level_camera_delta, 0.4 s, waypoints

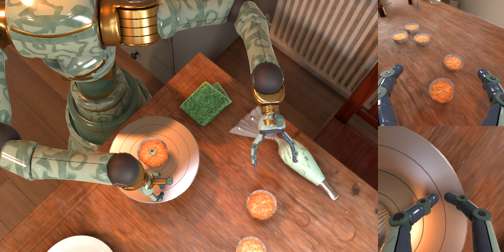R -71 950 222, 38 93 -2, -3 0 -100, 5, tips 0 -8 96, 0 8 97. L 173 845 261, 8 36 -93, -100 -1 -9, 75, tips 0 43 96, 0 -43 97. Camera 1046, -1 93 37, 100 1 0

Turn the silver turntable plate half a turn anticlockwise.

R505486502500500500506t500495501i500501500 L500500500t500500500i500500500
